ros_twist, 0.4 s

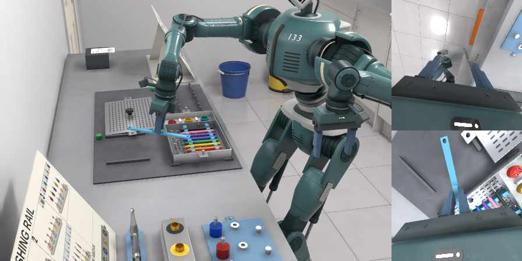R 560 -61 84, 13 -15 -98, -73 -68 1, 11. L 293 442 173, 0 0 -100, 94 -34 0, 75. Base. Camera 1119 1200 785, -43 -78 -46, -87 49 -1

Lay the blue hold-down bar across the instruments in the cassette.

right_twist: {linear: {x: -0.095, y: 0.033, z: 0.000}, angular: {x: 0.00, y: -0.02, z: -0.72}}
right_gripper: {position: 0.006}
left_twist: {linear: {x: 0.000, y: 0.000, z: 0.000}, angular: {x: 0.00, y: 0.00, z: 0.00}}
left_gripper: {position: 0.075}
cmd_vel: {linear: {x: 0.000, y: 0.000}, angular: {z: 0.000}}
